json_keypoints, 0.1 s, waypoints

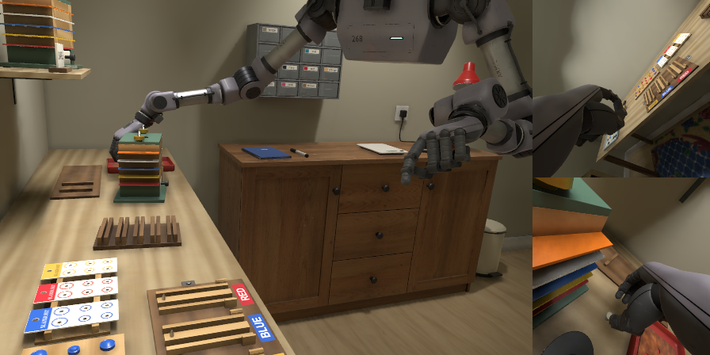R 495 -653 64, 0 1 -100, 96 -29 0, 28, tips 15 25 125, 22 69 125, 5 68 125, -11 40 66, -27 38 59. L 472 387 220, 43 30 -85, -90 25 -36, 0, tips 32 -78 94, 26 -110 121, 5 -40 64, -11 -38 59, -27 -36 54. Base. Camera 1123 659 396, -68 -69 -26, -72 69 5
{"right": {"points": [494.9, -654.1, 183.8, 471.6, -646.5, 63.9, 517.6, -660.3, 63.7], "thumb": [15.0, 25.4, 124.6], "index": [22.4, 68.6, 125.3], "middle": [5.0, 68.2, 125.3], "ring": [-11.3, 40.4, 65.6], "little": [-27.1, 38.0, 59.1]}, "left": {"points": [420.4, 351.6, 323.0, 462.6, 390.0, 216.9, 480.6, 384.9, 224.1], "thumb": [32.4, -78.2, 94.0], "index": [26.5, -110.1, 121.2], "middle": [5.0, -40.1, 64.2], "ring": [-11.2, -37.7, 58.9], "little": [-26.8, -36.0, 54.4]}, "base": [0.0, 0.0, 0.000]}

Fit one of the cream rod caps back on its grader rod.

{"right": {"points": [495.9, -657.3, 164.6, 473.1, -651.6, 44.6, 519.5, -663.0, 44.7], "thumb": [15.1, 25.4, 124.7], "index": [22.8, 68.6, 125.2], "middle": [5.0, 68.1, 125.1], "ring": [-11.6, 40.4, 65.7], "little": [-27.5, 37.2, 60.0]}, "left": {"points": [420.5, 351.7, 322.5, 462.6, 390.0, 216.4, 480.6, 384.9, 223.6], "thumb": [32.3, -78.2, 94.0], "index": [26.7, -109.6, 121.0], "middle": [5.0, -39.9, 65.0], "ring": [-10.8, -37.7, 58.9], "little": [-26.9, -36.0, 54.3]}, "base": [0.2, 0.2, 0.000]}
